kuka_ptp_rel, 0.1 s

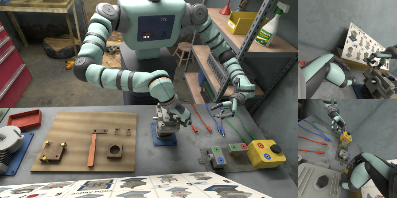R joints 70 40 -54 89 89 -73 29, 560 -45 160, -1 -2 -100, 64 77 -2, 9, tips 15 24 91, 15 55 91, 6 37 62. L joints 33 43 -24 85 130 -50 24, 542 135 157, -20 -95 -26, -98 21 0, 12, tips 13 -22 104, 13 -56 105, 5 -37 62. Torso joints 259. Base. Camera 871 -292 678, -65 24 -72, 29 96 6

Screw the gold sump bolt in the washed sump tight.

R: PTP_REL {A1 0.75, A2 -2.17, A3 1.47, A4 -5.94, A5 8.97, A6 -4.54, A7 -14.15}
R: GRIP(4.0)
R: SET_thumb({thumb_x 0.0, thumb_y 2.5, thumb_z 0.0})
R: SET_index({index_x 0.5, index_y -2.5, index_z 0.0})
L: GRIP(11.9)
